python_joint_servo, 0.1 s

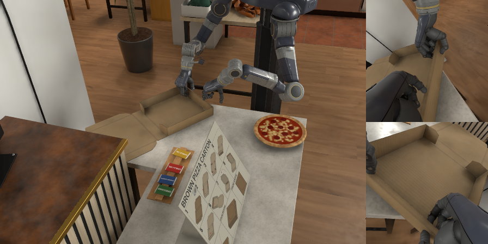R joints 52 30 -81 108 26 -83 36, 425 -89 19, -21 17 -96, 97 13 -19, 2, tips 19 34 107, 19 55 105, 7 47 66, -10 43 56, -22 42 51. L joints 53 37 -75 110 55 -80 -20, 415 82 70, -2 -2 -100, -50 86 0, 49, tips 15 -3 125, 15 -90 125, 6 -44 74, -10 -40 66, -21 -39 60. Torso joints 519. Base. Camera 1434 1200 1121, -47 -63 -62, -78 63 -5
right.servo_j([0.913, 0.523, -1.417, 1.890, 0.456, -1.446, 0.627])
right.gripper.move(0.002)
right.move_thumb(0.019, 0.034, 0.107)
right.move_index(0.019, 0.055, 0.105)
right.move_middle(0.007, 0.047, 0.066)
right.move_ring(-0.010, 0.043, 0.056)
right.move_little(-0.022, 0.042, 0.051)
left.servo_j([0.926, 0.653, -1.309, 1.914, 0.956, -1.399, -0.343])
left.gripper.move(0.049)
left.move_thumb(0.015, -0.003, 0.125)
left.move_index(0.015, -0.090, 0.125)
left.move_middle(0.006, -0.044, 0.074)
left.move_ring(-0.010, -0.040, 0.066)
left.move_little(-0.021, -0.039, 0.060)
torso.move(0.519)
base.move(0.000, 0.000, 0.000)

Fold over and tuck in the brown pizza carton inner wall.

right.servo_j([0.909, 0.525, -1.416, 1.885, 0.454, -1.444, 0.630])
right.gripper.move(0.000)
right.move_thumb(0.022, 0.060, 0.087)
right.move_index(0.022, 0.042, 0.098)
right.move_middle(0.007, 0.046, 0.064)
right.move_ring(-0.010, 0.043, 0.057)
right.move_little(-0.021, 0.041, 0.052)
left.servo_j([0.930, 0.637, -1.331, 1.885, 0.934, -1.388, -0.360])
left.move_thumb(0.015, -0.002, 0.124)
left.move_index(0.015, -0.091, 0.125)
left.move_middle(0.006, -0.044, 0.075)
left.move_little(-0.022, -0.039, 0.059)
torso.move(0.518)
